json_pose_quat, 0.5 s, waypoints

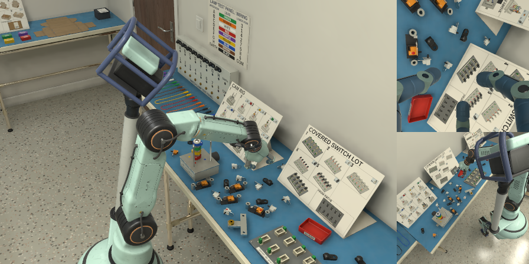R 444 245 281, 33 48 -81, 78 35 52, 48, tips 0 -39 147, 24 14 147, -25 15 147. Base. Camera 88 -1042 1284, 7 83 -55, 100 -9 -1
{"arm": {"position": [0.444, 0.245, 0.281], "rotation": [0.023, 0.480, 0.823, 0.304], "gripper": 0.048, "thumb": [0.000, -0.039, 0.147], "index": [0.024, 0.014, 0.147], "middle": [-0.025, 0.015, 0.147]}, "base": [0.000, 0.000, 0.000]}

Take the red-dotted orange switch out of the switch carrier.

{"arm": {"position": [0.446, 0.252, 0.203], "rotation": [0.105, 0.042, 0.982, 0.153], "gripper": 0.019, "thumb": [0.000, -0.024, 0.146], "index": [0.012, 0.007, 0.144], "middle": [-0.012, 0.008, 0.145]}}
